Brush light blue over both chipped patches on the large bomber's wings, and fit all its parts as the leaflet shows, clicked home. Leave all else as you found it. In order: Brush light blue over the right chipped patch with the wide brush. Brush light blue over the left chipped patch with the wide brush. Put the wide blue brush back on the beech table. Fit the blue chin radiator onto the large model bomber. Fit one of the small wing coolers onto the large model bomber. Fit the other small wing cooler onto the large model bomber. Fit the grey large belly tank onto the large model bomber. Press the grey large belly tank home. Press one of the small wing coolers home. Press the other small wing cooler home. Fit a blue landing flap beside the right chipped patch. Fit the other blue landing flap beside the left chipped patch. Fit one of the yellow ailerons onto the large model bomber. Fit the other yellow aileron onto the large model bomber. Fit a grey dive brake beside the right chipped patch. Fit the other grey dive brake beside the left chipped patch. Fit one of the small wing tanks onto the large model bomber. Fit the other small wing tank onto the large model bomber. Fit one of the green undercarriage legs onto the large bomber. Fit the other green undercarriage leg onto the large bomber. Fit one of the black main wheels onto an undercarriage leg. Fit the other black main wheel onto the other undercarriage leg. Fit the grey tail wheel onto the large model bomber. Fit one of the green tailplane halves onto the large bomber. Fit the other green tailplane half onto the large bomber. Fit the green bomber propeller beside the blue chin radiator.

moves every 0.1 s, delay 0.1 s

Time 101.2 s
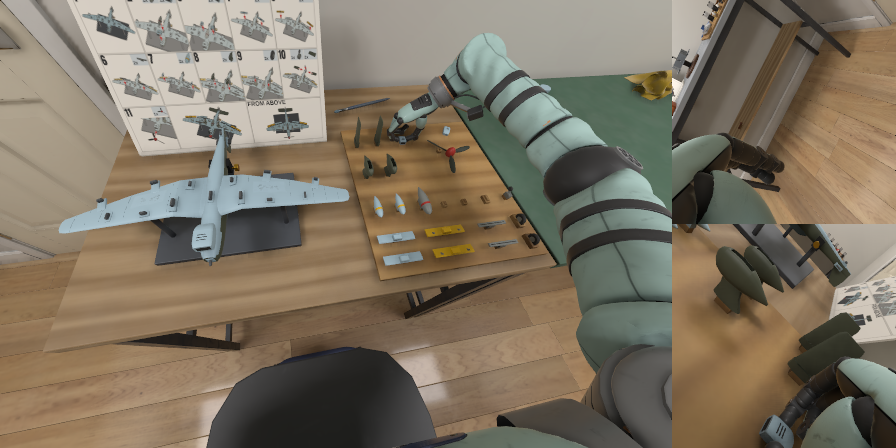C560 R544598367496600500401496489006t514524591i515550592m505537562e591558304 L362601209505598479600496503081t513510603i518411604m503410605e397538147

R501498499
R501496499t500505498m500500497
R500493498i500496499m500500497
R500490498
R500487499m500500497
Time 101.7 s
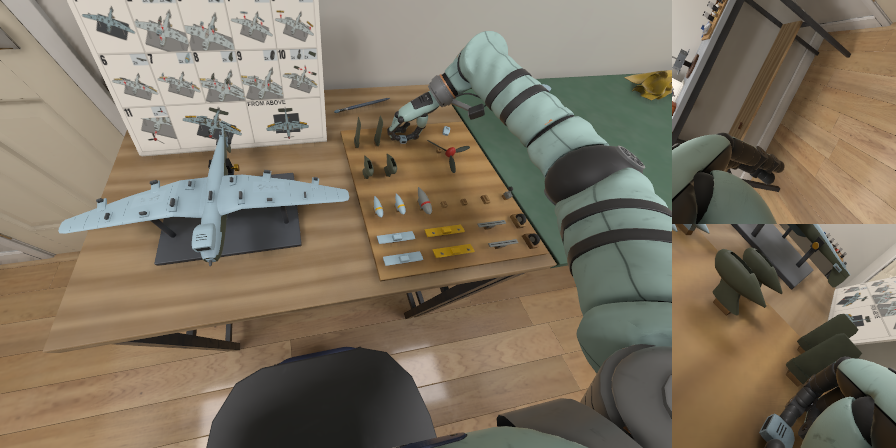C560 R545597367496600500401496489005t514526590i515550591m505537559e591557303 L362601209505598479600496503081t513510603i518411604m503410605e397538147

R500485499
R501488499
R501493499i501495498m500500498
hold
hold
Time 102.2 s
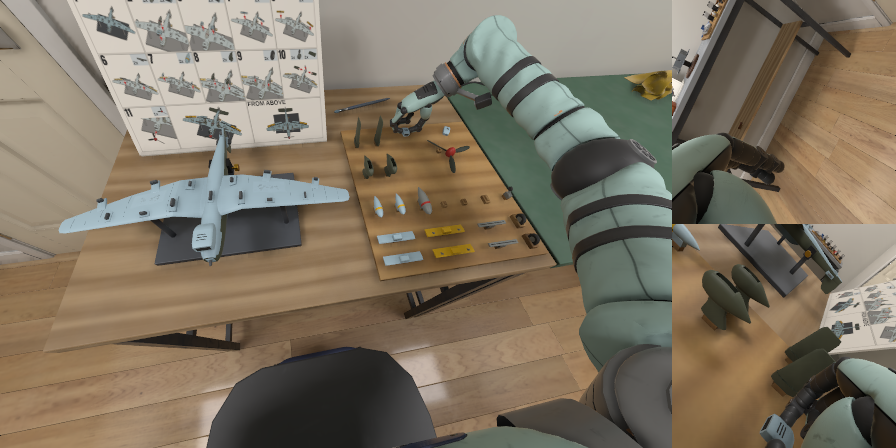C560 R545592367496600499401496489005t514526590i515550592m505537555e591555304 L362601209505598479600496503081t513510603i518411604m503410605e397538147

Rm500501498
R500493499
R500483499500500499500
R497471496500500498500
R491461493500499496500
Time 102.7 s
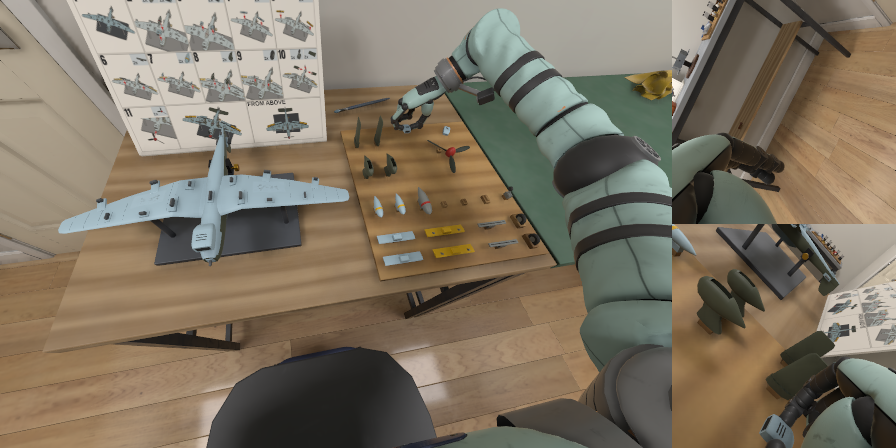C560 R545588367496600500401496489005t514526590i515550592m505538553e591553304 L362601209505598479600496503081t513510603i518411604m503410605e397538147

R482460487501499495500
R471467480501499495500
R462477474500499496500
R457486472500499496500e493490503
R456492470500499496500
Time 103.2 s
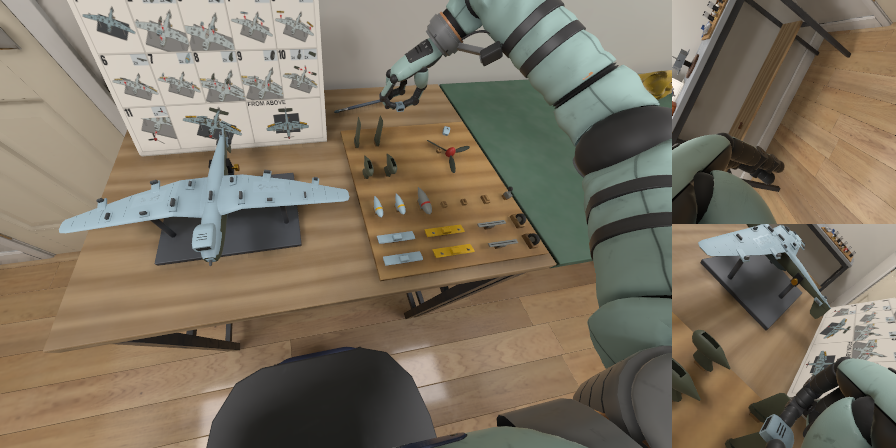C560 R532571359505600501401505488005t514526590i515550592m505538553e591544305 L362601209505598479600496503081t513510603i518411604m503410605e397538147

R455494470500499497500
R455495470500499497500
R455494470500499497500
R456494470501500497500
R456494470501500497500
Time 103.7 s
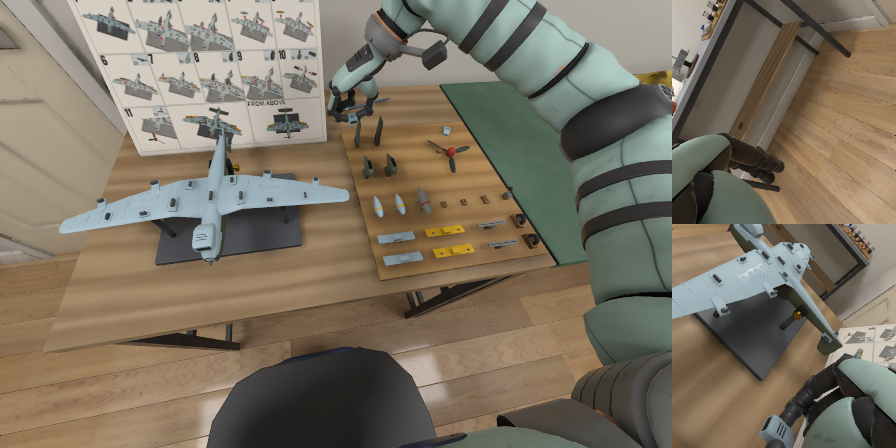C560 R508568343513599502402513486005t514526590i515550592m505538553e582540308 L362601210505598479600496503081t513510603i518411604m503410605e397538147

R456494470500499496500
R456494470500499496500
R456494470501499497500
R456494470501499497500
R457495470501499497500
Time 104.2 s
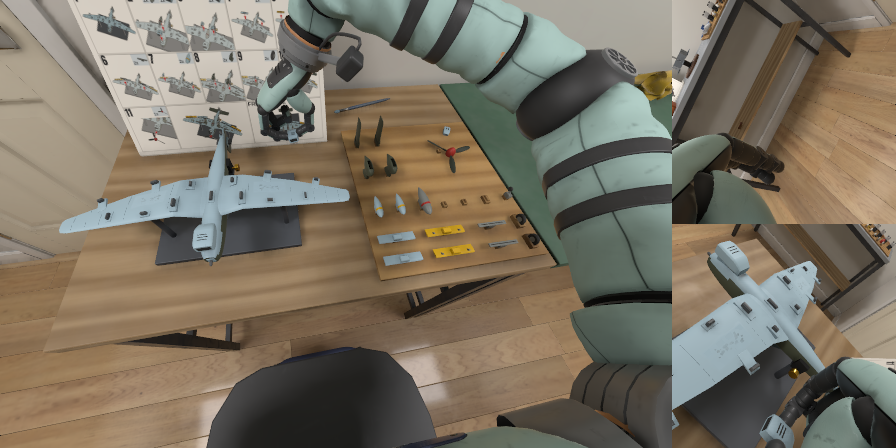C560 R483566327521598504403521485005t514526590i515550592m505538553e564534312 L362602210505598479600496503081t513510603i518411604m503410605e397538147

R458495471501499497500
R464499474500499497500
R472506478500500498500
R484512486501500499500
R498516494
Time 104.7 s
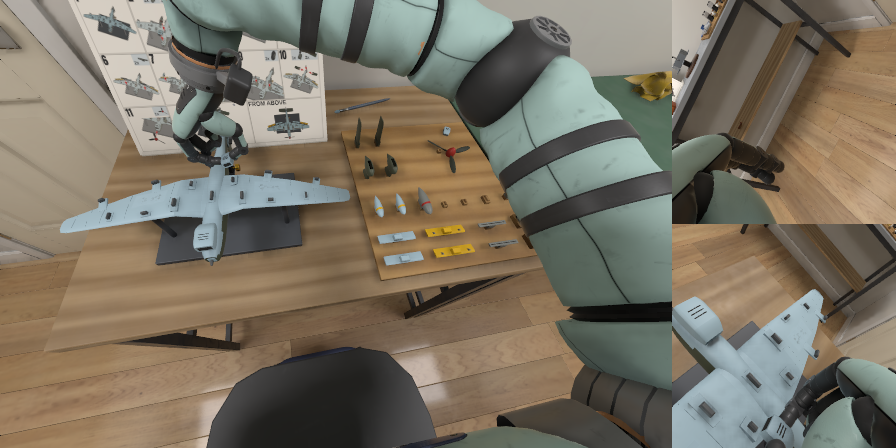C560 R462566313528596504405528484005t514526590i515550592m505538553e543530310 L363602210505598479600496503081t513510603i518411604m503410605e398538147

R504514498
hold
hold
hold
R502499498501501499500
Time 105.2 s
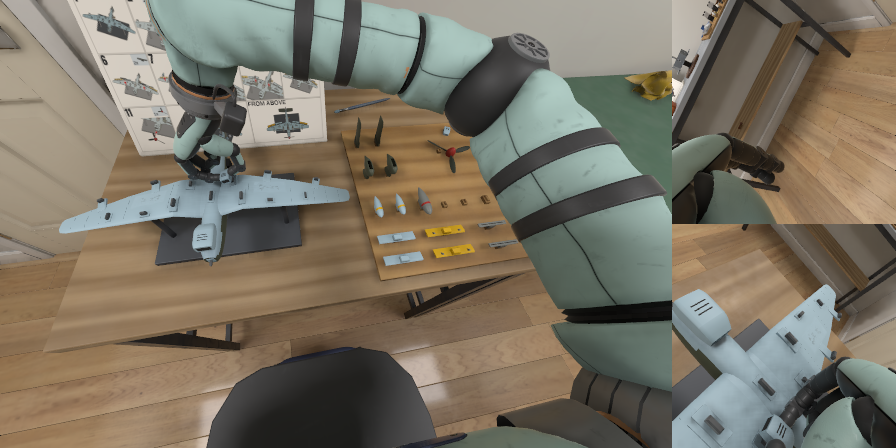C560 R461572311528596505405528484005t514526590i515550592m505538553e543533310 L363601210505598479600496503081t513510603i518411604m503410605e397538147

R504500499501501498500
R504501500501501498500
R503501500
R502501499
R502501499
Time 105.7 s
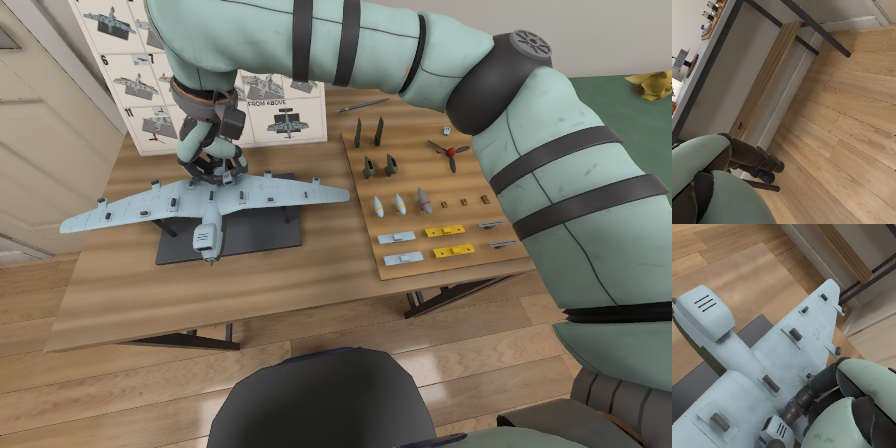C560 R462572311530595506406531486005t514526590i515550592m505538553e543532310 L363602210505598479600496503081t513510603i518411604m503410605e397538147

hold
hold
hold
hold
hold
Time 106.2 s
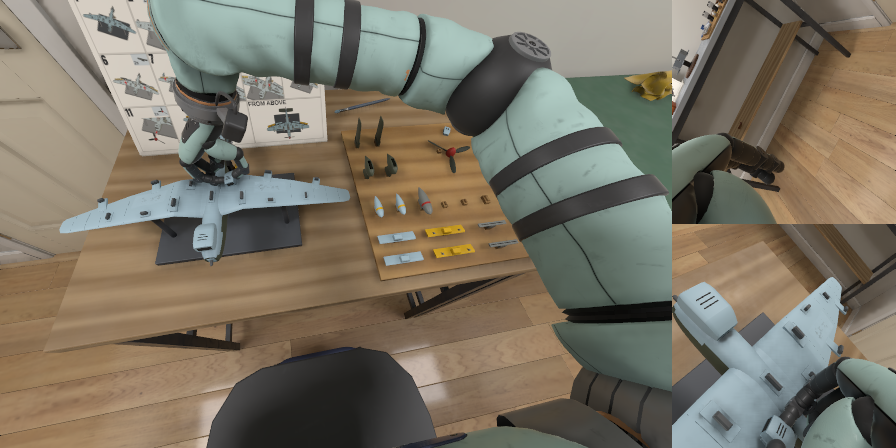C560 R462573311530595506406531486005t514526590i515550592m505538553e543532311 L363602210505598479600496503081t513510603i518411604m503410605e397538147

hold
R502498499
Rt500503499i501495497
hold
hold
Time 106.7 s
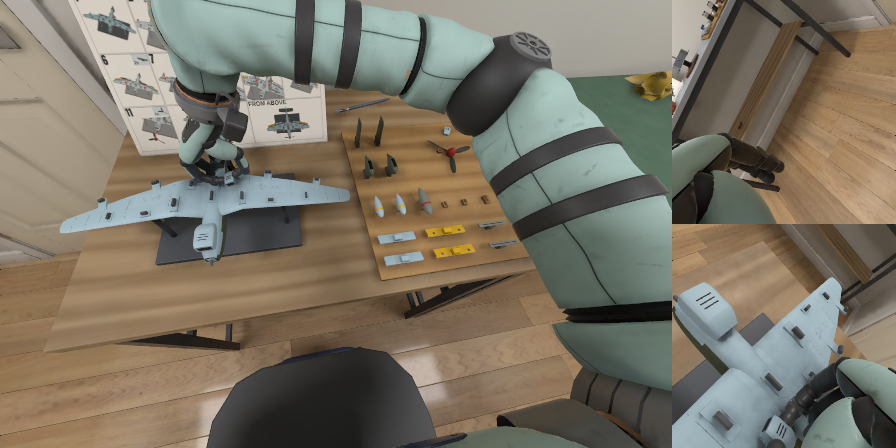C560 R463573311530595506406531486005t514526590i515550592m505538553e543532311 L363602210505598479600496503081t513510603i518411604m503410605e397538147

Rt500501500i500497499
Rt500500499i500500501
Rt500499500i500501500
R502499499t500498500i500502500
Rt500497500i500502499
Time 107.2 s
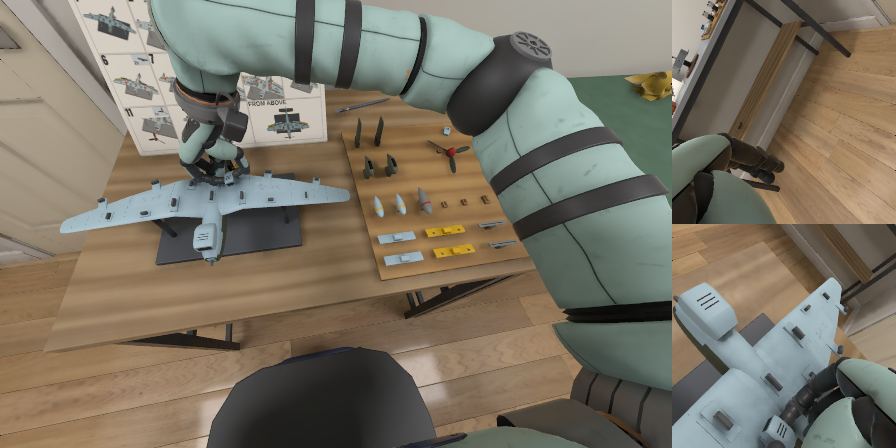C560 R463573311530595506406531486007t514525590i515551592m505538553e543532311 L363602210505598479600496503081t513510603i518411604m503410605e397538147

Rt500497500i500502500
Rt500494500i499508499m500499503
Rt500497500m500500505
Ri499505499m500500505
Rm500500505
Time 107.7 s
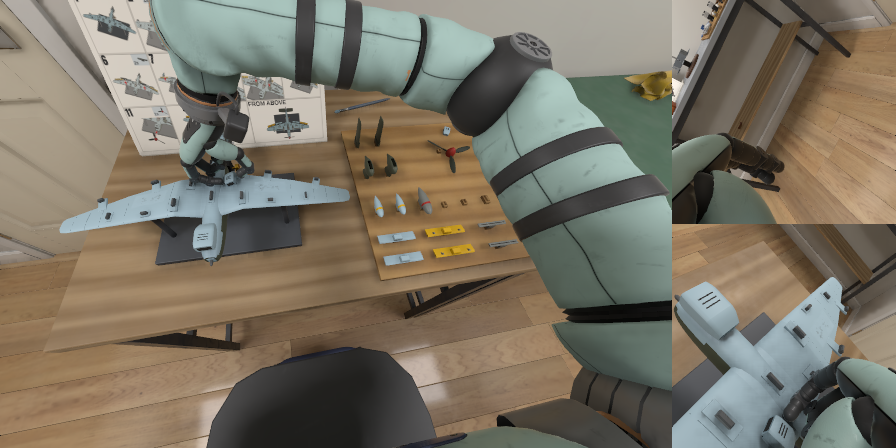C560 R463573311530595506406531486016t514519590i514559591m505537556e543533311 L363602210505598479600496503081t513510603i518411604m503410605e397538147

R500497499m500500504
R499493499m500499504
R498489498
R497485498
R497480498
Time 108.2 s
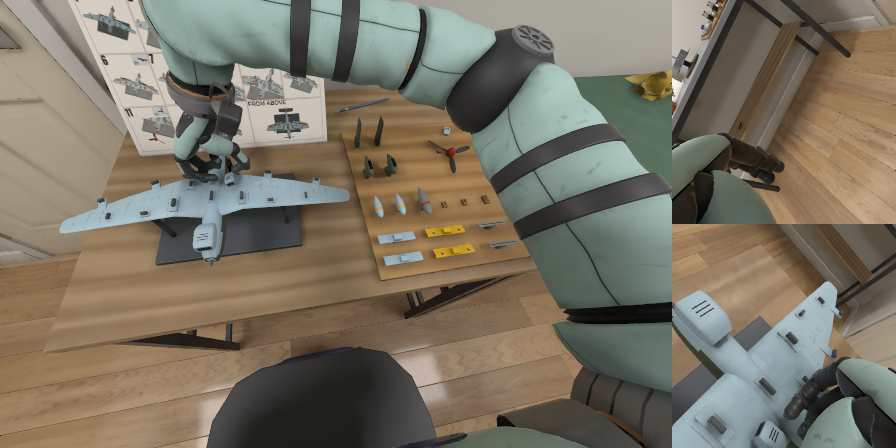C560 R462570311530595506406531486015t514520590i514559591m505536562e542531310 L363602210505598479600496503081t513510603i518411604m503410605e397538147

R497475498
R499475499
R500480499
R501486499
hold
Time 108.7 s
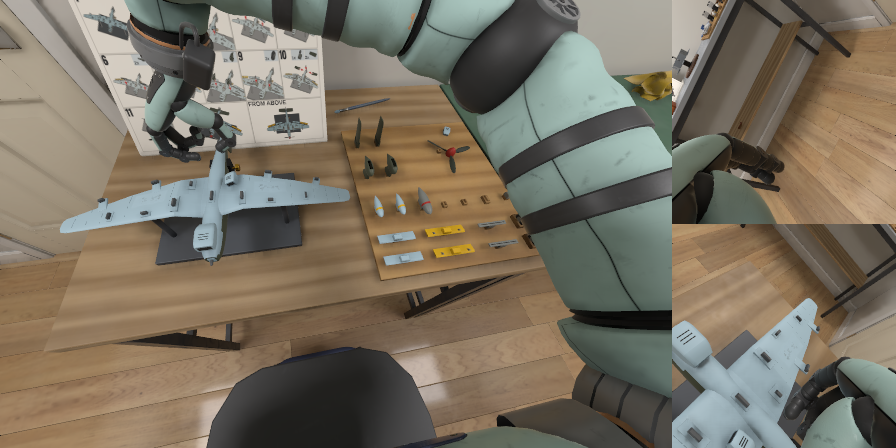C560 R460559311530595506406531486015t514520590i514559591m505536562e540524309 L363602210505598479600496503081t513510603i518411604m503410605e397538147

hold
hold
R502495499 L501496499
R502488498e499490496 L501489499501500500500e497492500
R502479497e498482492 L501481499e494484499
R501473496501500500500e497478490 L501475498e492479499
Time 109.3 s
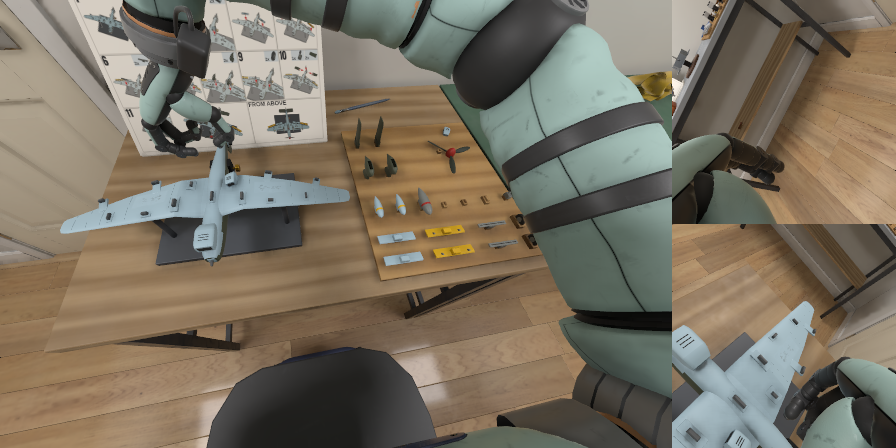C560 R460558311530595506406531486015t514520590i514559591m505536562e540522308 L363601210505598480600495503081t513510603i518411604m503410605e397538147

R501475497e497481491 L501476498e492480500
R501481500e498484492 L501480499e492482501
R501485501e498486493 L501483500e491483501
R501483501e498485492 L501482500e491482501
R502481500e498483492 L501480500e491480501
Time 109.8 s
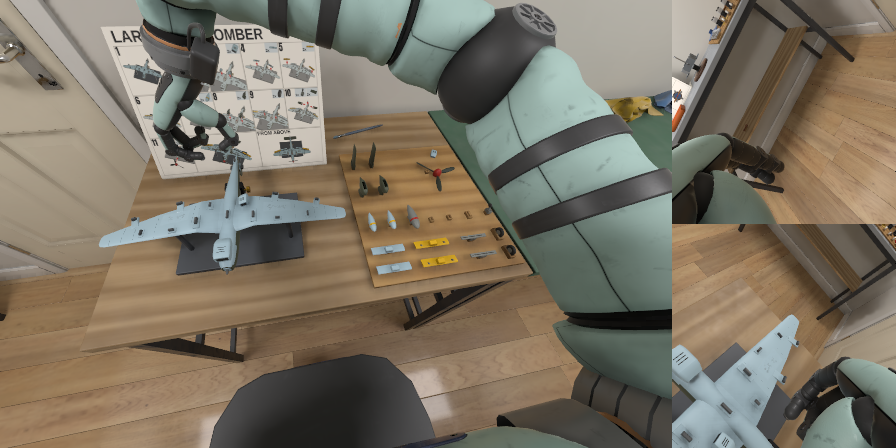C556 R459559318530595507406531486015t514520590i514559591m505536562e538525311 L361603217505598480600495503081t513510603i518411604m503410605e393540153

R502481499e497484492 L501480499e492480502
R501484499e496487493 L501482499e492480502
R501489501499500500500e496490493 L501486500e491482504
L501493501499500500500
R501499500 L501498500
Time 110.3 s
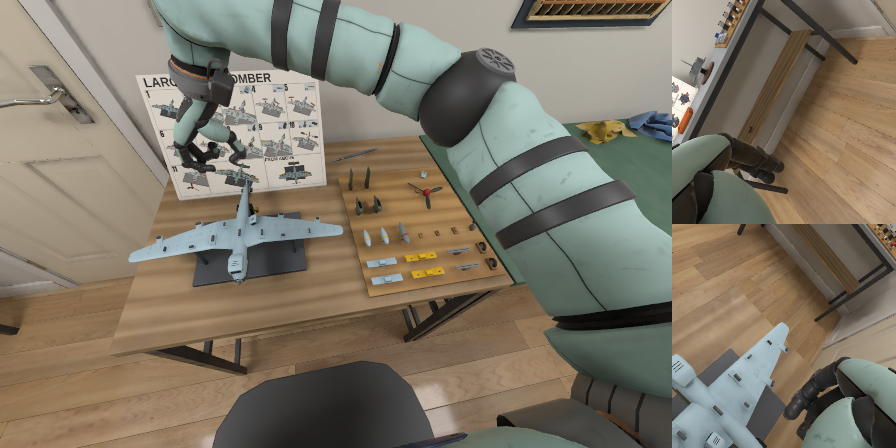C553 R457564325531595506406531486015t514520590i514559591m505536562e535530314 L360607224505598480600495504081t513510603i518411604m503410605e388543161

R501500500
hold
hold
B500499500
B500491500
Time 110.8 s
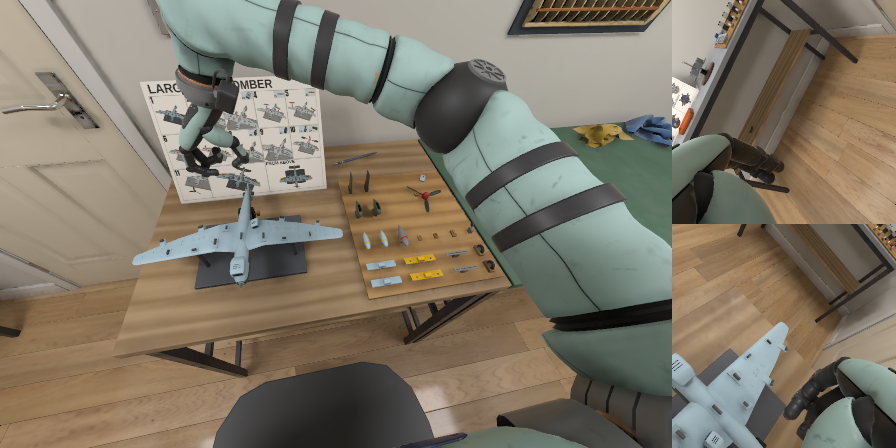C553 R457565326531595506406531485015t514520590i514559591m505536562e535531314 L360608224505598479600495503081t513510603i518411604m503410605e387543161

B500476499
B500462499
B501455499
B501456499
B500466499
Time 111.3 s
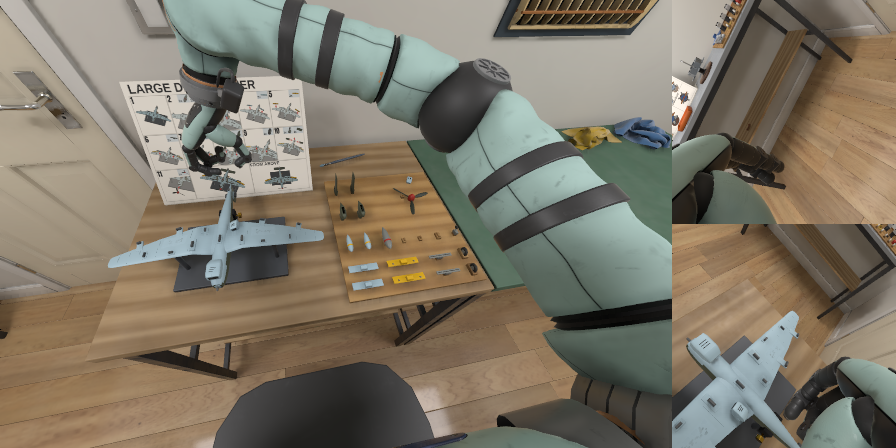C553 R458565326530595506406531486015t514520590i514559591m505536562e537531315 L361608224505598479600496503081t513510603i518411604m503410605e388543162

B500482500
hold
hold
R497499499
hold
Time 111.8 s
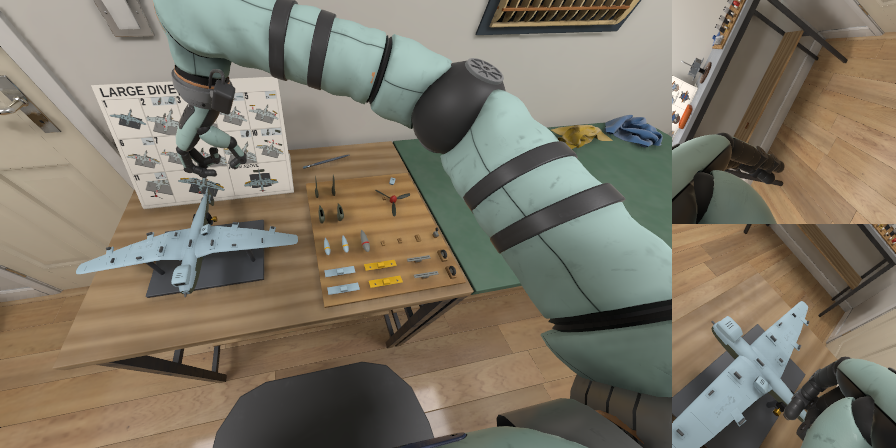C553 R457565326531595506406531485015t514520590i514559591m505536562e535531314 L360608224506598479600495504081t513510603i518411604m503410605e388543162

hold
hold
hold
hold
hold
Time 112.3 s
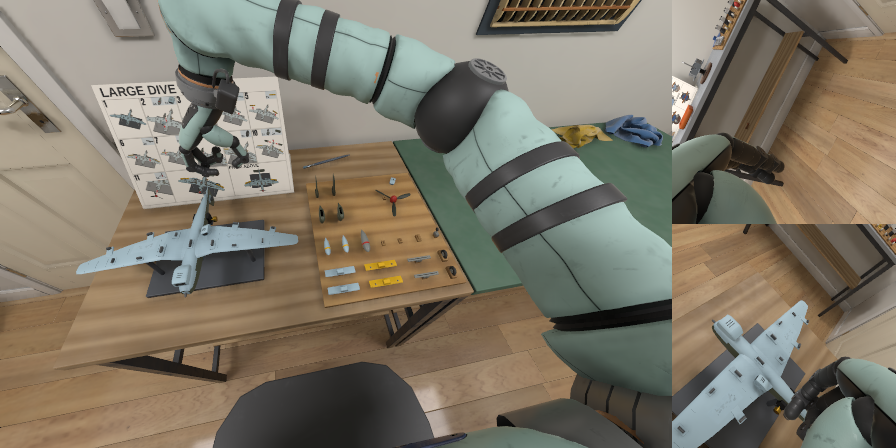C553 R457565326530595506406531485015t514520590i514559591m505536562e534531314 L360608224505598479600496503081t513510603i518411604m503410605e386543161

Re501486498
Re502473495
Re502470492
Re499471490 Le498499502
Re497473489
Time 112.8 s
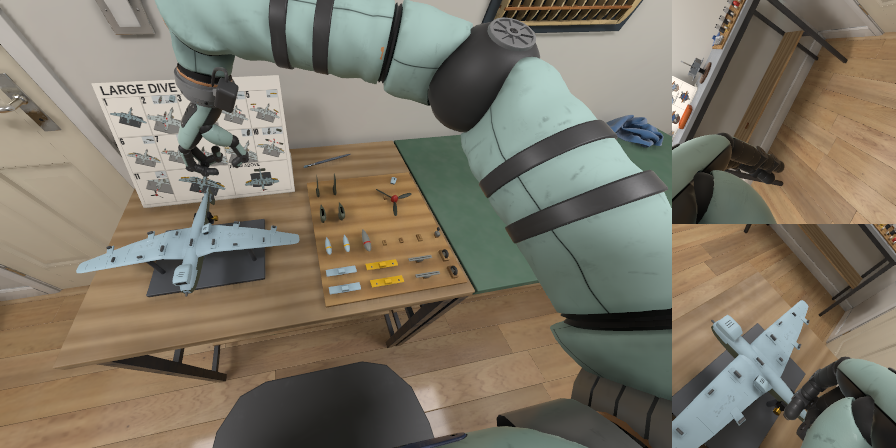C553 R457565326531595506406531485015t514520590i514559591m505536562e536521312 L360608224505598479600495504081t513510603i518411604m503410605e387543161

Re496477489
R502498500
hold
hold
hold
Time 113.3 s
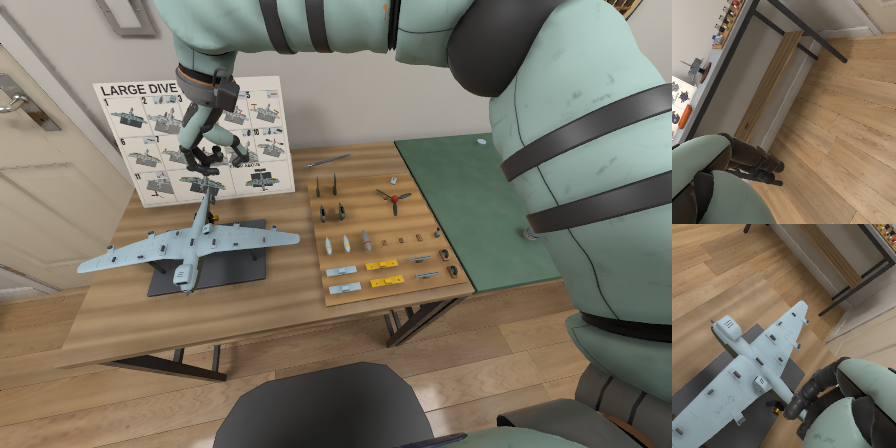C553 R457565326531595506406531486015t514520590i514559591m505536562e535512308 L360608224505598479600495504081t513510603i518411604m503410605e387543162

hold
R508502504500501501500
R518507510500503502500e518510510
R527511517500504503500
R534513521499505504500
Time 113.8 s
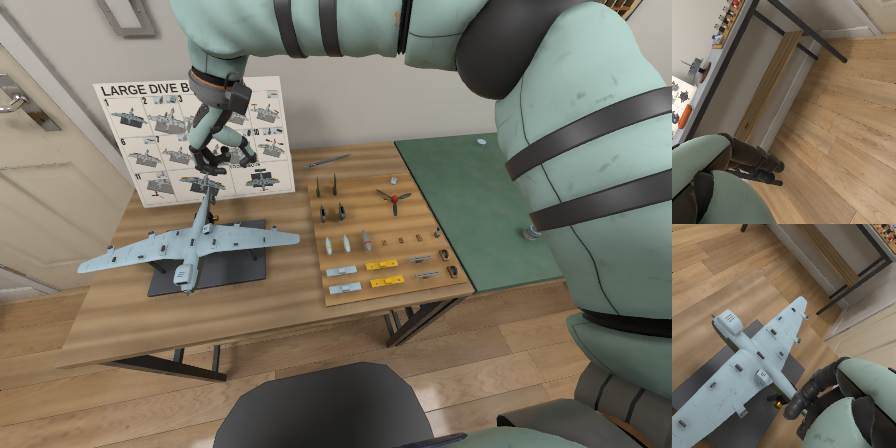C553 R461567328529595505405530488015t514520590i514559591m505536562e540514310 L360608224505598479600495504081t513510603i518411604m503410605e388543162

R538515523499505504500
R539517525500505504500
R539517526500506504500
R540517525499506504500
R540518525500506504500e533515501
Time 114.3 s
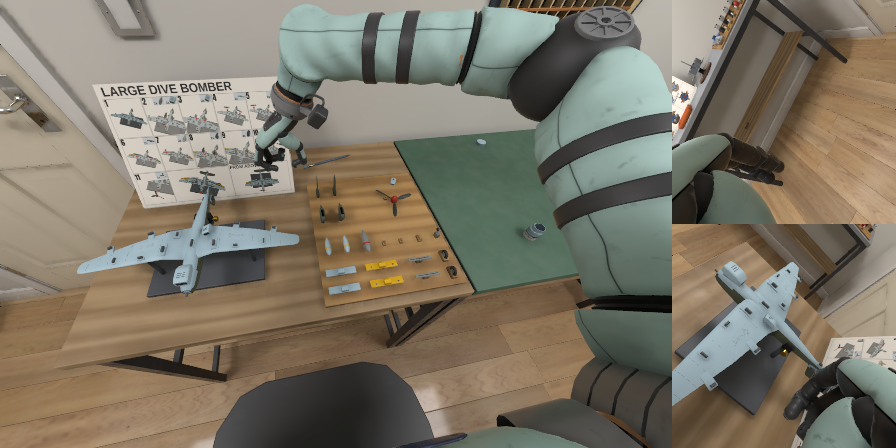C553 R480576342522598502402522497015t514520590i514559591m505536562e560522315 L360608224505598479600495503081t513510603i518411604m503410605e387543161

R540518526500506505500e531514499
R540517526500506505500
R540517525500506504500
R540518525501506504500
R540517526501506504500
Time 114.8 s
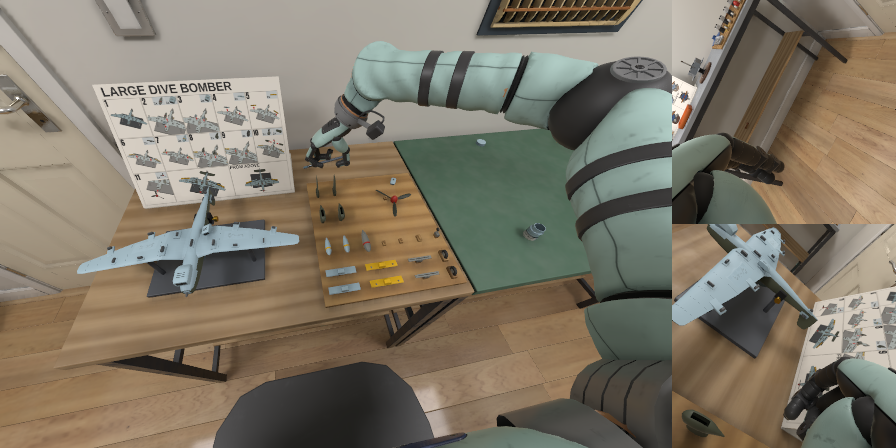C553 R501587356513599499401513508015t514520590i514559591m505536562e577531315 L360608224505598479600495504081t513510603i518411604m503410605e387543161

R540517525501506504500
R539518525501506504500
R540518525501506504500e513516496
R540517525501506504500e510515496
R540517525501506505500e507518498
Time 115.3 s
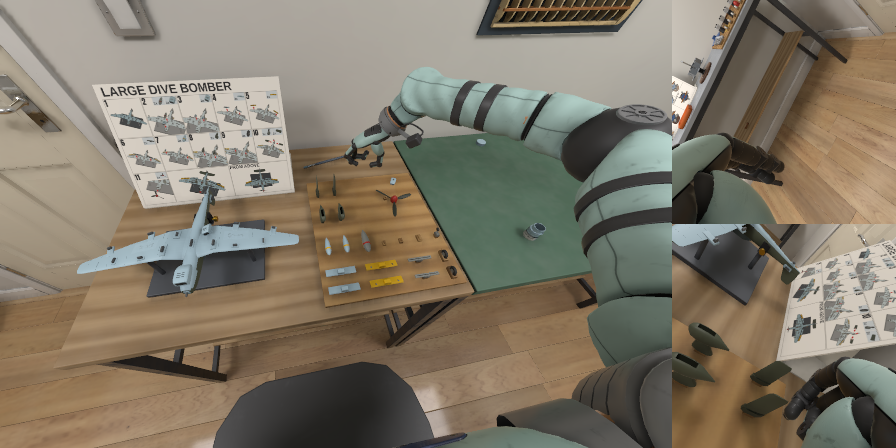C553 R522597371505600499402505519015t514520590i514559591m505536562e587541312 L360608224505598479600495504081t513510603i518411604m503410605e387543161

R539518525502506505500e504522499
R538519525502506504500e500528499
R536520523502506503500e494531500
R528525517502505502500e490529502
R518527511501503502500e485526502
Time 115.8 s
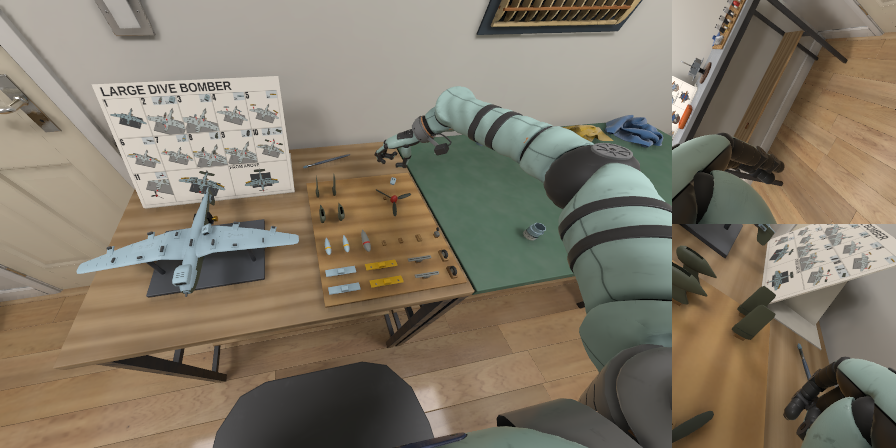C553 R543608385497600501405496530015t514520590i514559591m505536562e588554311 L360608224505598479600495504081t513510603i518411604m503410605e387543161

R509524506
R503518501
R500509499
hold
hold
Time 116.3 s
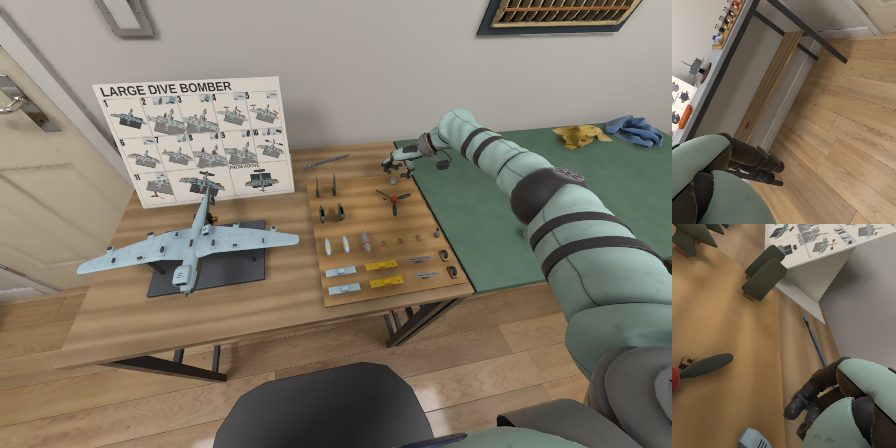C553 R548620388495600502406494532015t514520590i514559591m505536562e583563312 L360608224505598479600495504081t513510603i518411604m503410605e387543161

hold
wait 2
R499499499
hold
R500498499
hold
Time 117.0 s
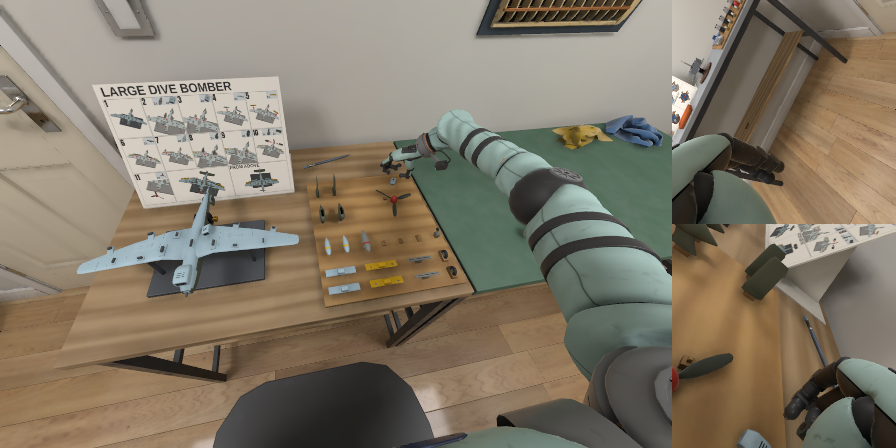C553 R548620388495600502406495533015t514520590i514559591m505536562e583563312 L360608224505598479600495504081t513510603i518411604m503410605e387543161

hold
R501504500
R501510500501501500500
R501511499
R501509499
R500507499
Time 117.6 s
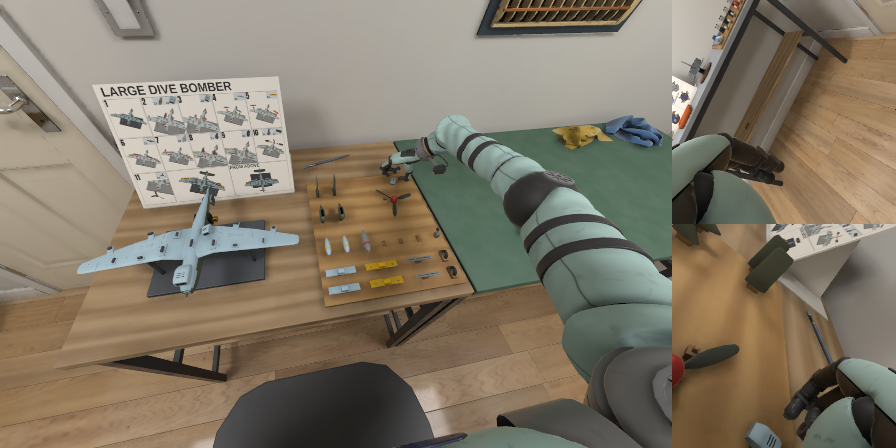C553 R548624389495600503406494533015t514520590i514559591m505536562e581565312 L360608224505598479600495504081t513510603i518411604m503410605e387543161

R500506499
hold
hold
hold
R501499498t501504501i501496501
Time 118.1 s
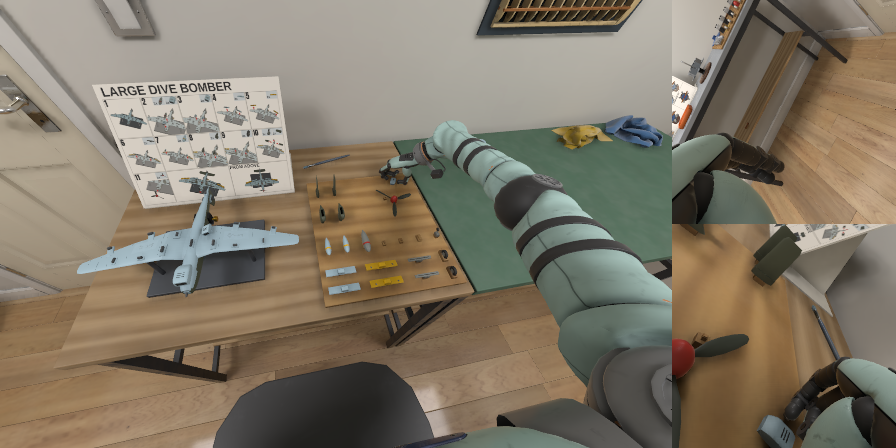C553 R548627389495600503406494533015t514520590i514559591m505536562e579567312 L360608224505598479600495504081t513510603i518411604m503410605e387543161

hold
Rt501504500i501495500
Rt500503500i500495500
Rt500502500i500495500
Rt500502500i500495500
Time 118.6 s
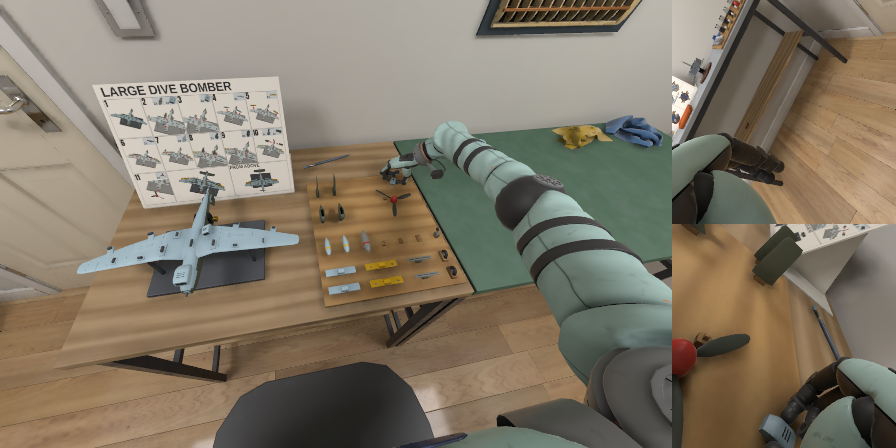C553 R548627389495600503406494533008t515524590i515553592m505536562e579567312 L360608224505598479600495504081t513510603i518411604m503410605e387543161

Rt500502500i501495500
Rt500498500i500499500
Rt500501499i500498498m500500499
Rt500503498i500496497m500500497
R501497499i501496498
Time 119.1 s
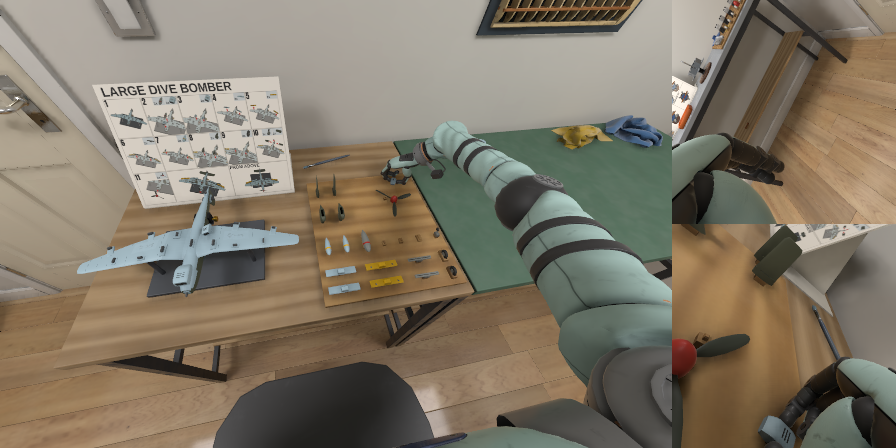C553 R548627389495600503406494533006t514524590i515550592m505536562e579567312 L360608224505598479600495504081t513510603i518411604m503410605e387543161

R501495499t501505499i501496499m500500497
R500493499m500500497
R500490498
R500487498t500505498i500495498m500500497
R501485499
